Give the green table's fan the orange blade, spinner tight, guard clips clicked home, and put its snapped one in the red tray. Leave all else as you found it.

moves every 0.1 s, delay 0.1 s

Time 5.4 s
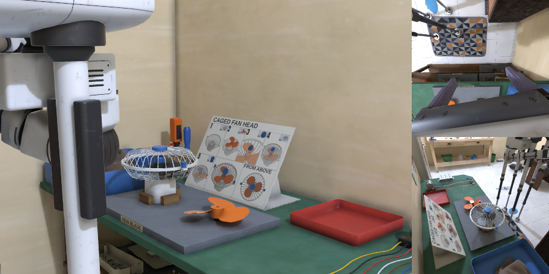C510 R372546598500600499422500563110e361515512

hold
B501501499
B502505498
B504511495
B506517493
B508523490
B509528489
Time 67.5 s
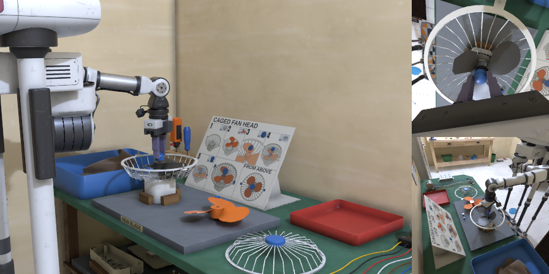C510 R459587668500600500532500595029e383517620

R500499499499466500500
R501497499499486500500
R501497499
hold
hold
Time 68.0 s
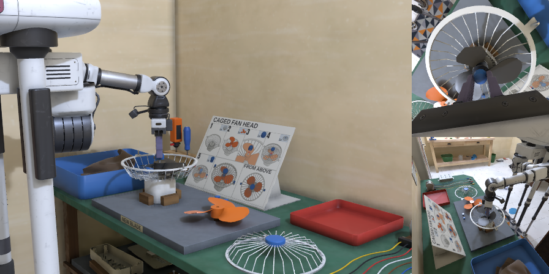C510 R459586667500600500491500600029e384514619

R500490499
R501482497
R504477486500503500500
R508478472500505500500
R512481460500510500500e491495494
R514484454500514500500e490504497
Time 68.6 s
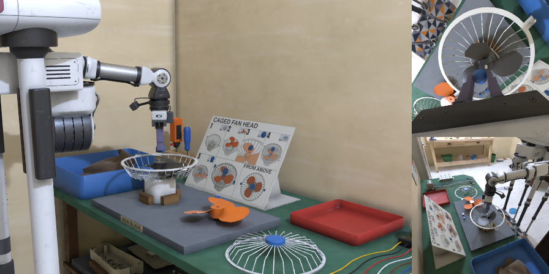C510 R461578662500600500494500600029e383509617

R515488452500517500500e493504498
R514490452500518500500e498498498
R514492452500519500500
R515493452500520500500
R515495452500519500500
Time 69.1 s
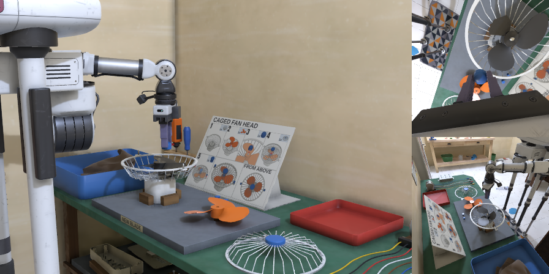C510 R469572637500600500523500597029e381508615

R515496452499519500500e507507507
R515500452499519500500e511518513
R515506453500519500500e515517514
R514514454500519500500
R513521456500519500500
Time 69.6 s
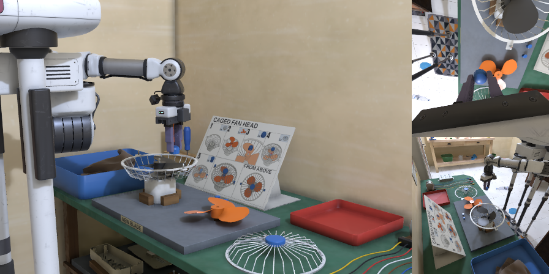C510 R477571612500600500555500584029e386511619

R512529462499519500500
R511535467499519499500
R509541473500519499500
R507545478500519499500
R505547484500519500500e519527512
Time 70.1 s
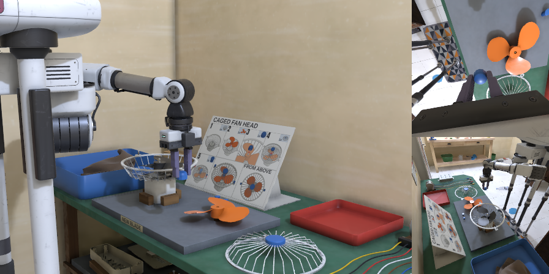C510 R482587594500600500580500560029e398517625

R504549488500518500500
R503548492500514499500
R502545494500510499500
R501536497
R501527499500502500500
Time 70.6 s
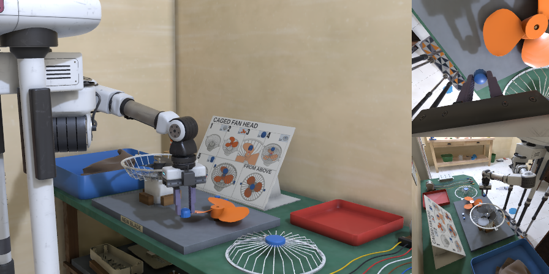C510 R484612588500600500593500536029e407531630

R501519500
R500514500500500500515
R500507500
hold
R500500500
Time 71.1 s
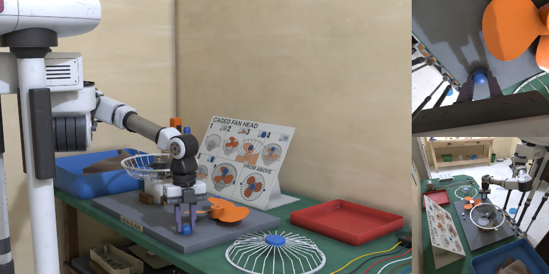C510 R484622588500600500594500534029e409536631

hold
hold
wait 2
R500491500
R500481500500500500509
R499471502501501500500
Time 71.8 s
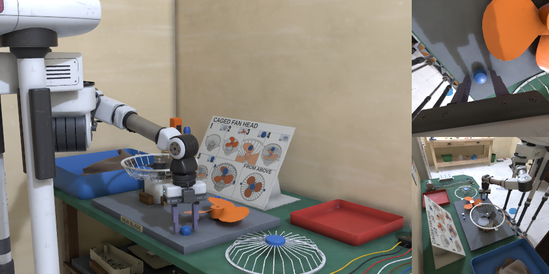C510 R484621588500600500594500534044e409536631

R498465504502504501500
R496458511505510501500
R494454519508516502500
R491455529511522502500
R488460538513525502500
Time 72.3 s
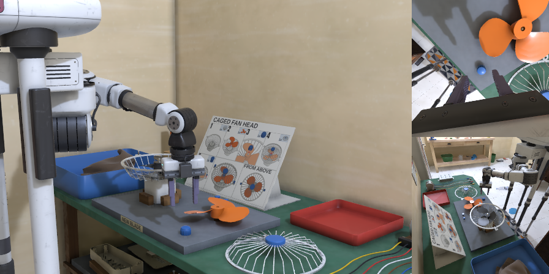C510 R483601592499600506598499522053e405522628

R486467545514526500500e464483484
R486473549514525499500e457492484
R486480552513525498500
R486485553513526497500
R486489554513526496500
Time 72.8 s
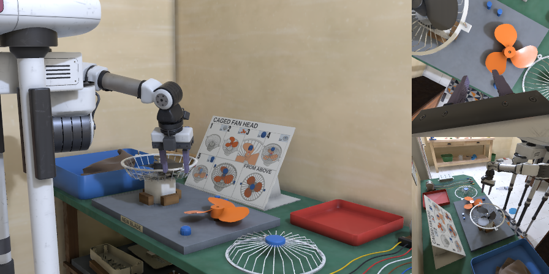C510 R476585614507596527597499477053e385514620

R486491554513526495500
R486493553512525493500
R486494553511525492500
R486495552511526492500
R486497552510526491500
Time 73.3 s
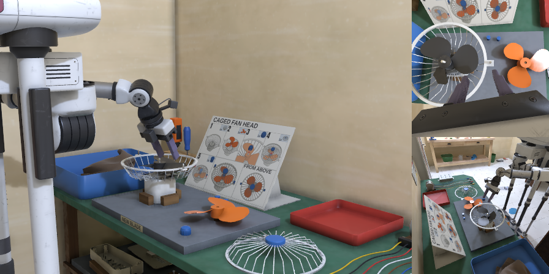C510 R469581642532587537576499436053e361525608

R486500550508522492500
R487504547506518493500
R490508536504512495500
R493511524
R496508511501502499500
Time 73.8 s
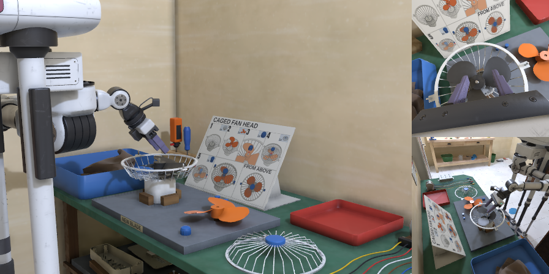C510 R462582666555577531549500413053e352541602

hold
hold
hold
hold
R501506499500499501500
R501512498
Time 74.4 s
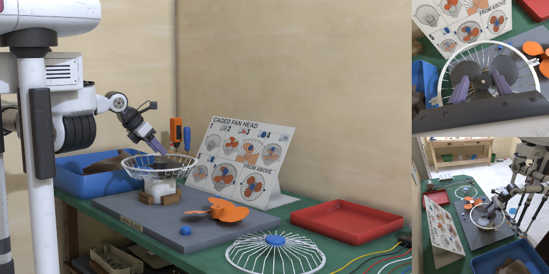C510 R461584669557577530547500412053e352543602

R501516498
R500515499
R500513500
R500510500
R500506500
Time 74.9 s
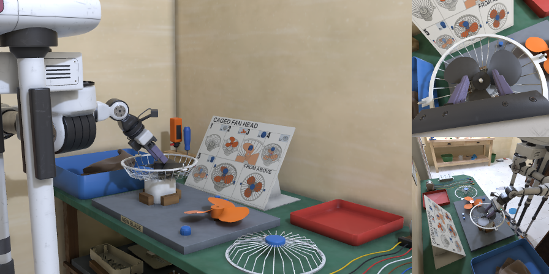C510 R461591668556577531548500412053e352546602

hold
hold
R500501500500500500460
R500501500500500500460
R500501500499500500460
hold
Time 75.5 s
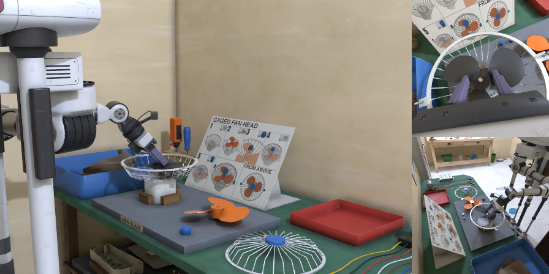C510 R461592668556577531548501412044e352547601

R501500500500500500490
R501500500500500500490
R501500500500500500490
hold
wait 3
R500491500
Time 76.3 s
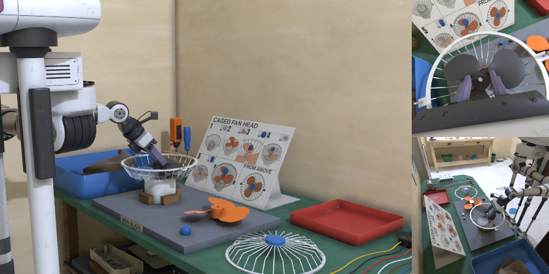C510 R461592668556577531548500412041e352547602

R500482500
R500476500
R501475500
R504475498
R511475496
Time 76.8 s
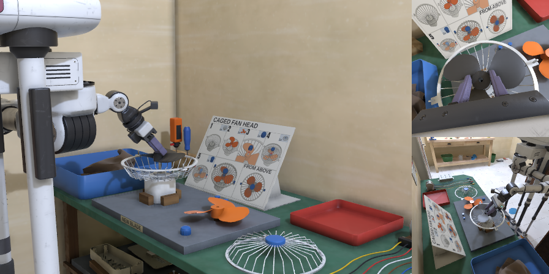C510 R461582668556577531548500412041e352543602

R526479491
R540485486
R550491483
R552494482
R552496482
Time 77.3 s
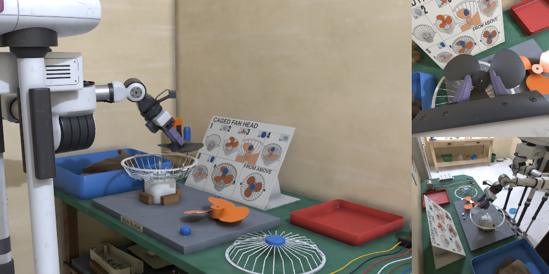C510 R479574662556577531548500412041e361534610

R552498482500500499500
R552500482
R552501482
R552501482
R552501482
